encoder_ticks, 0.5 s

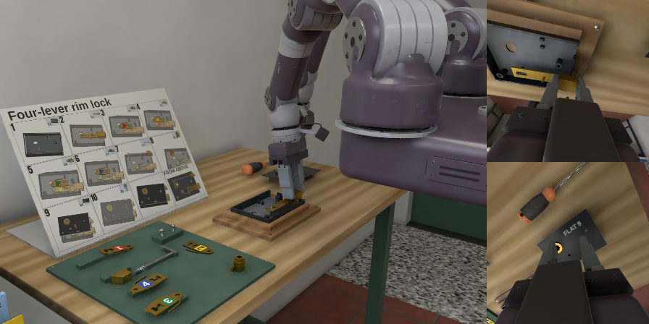R joints 13 55 8 96 -21 8 33, 514 -310 74, 21 -10 -97, -43 -90 0, 46. L joints -40 52 41 51 10 45 33, 378 -118 39, -19 0 -98, 0 -100 0, 35. Torso joints 826. Base. Camera -158 789 424, 58 -76 -29, -79 -61 1
2201,2672,2144,3137,1806,2143,2420,46,1588,2642,2510,2625,2162,2564,2420,35,826,0,0,2048

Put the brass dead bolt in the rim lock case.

2201,2672,2144,3137,1806,2143,2420,46,1588,2667,2506,2611,2163,2557,2419,0,826,0,0,2048
